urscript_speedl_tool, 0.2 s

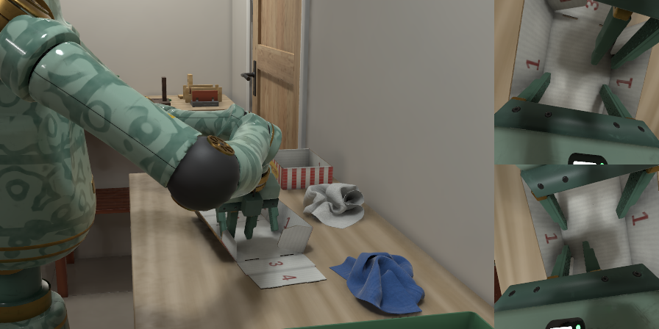R -11 412 1089, -13 93 35, 95 1 32, 24. L 7 427 1152, 13 91 -40, -95 0 -30, 94. Base. Camera 443, 0 25 97, 100 -1 0

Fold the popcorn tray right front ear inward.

speedl(in_tool([0.030, 0.056, 0.013, 0.02, 0.06, 0.00]), a=5) # right
rq_move(119) # right
speedl(in_tool([0.000, 0.000, 0.000, 0.00, 0.00, 0.00]), a=5) # left
rq_move(37) # left
set_base([0.000, 0.000, 0.00])
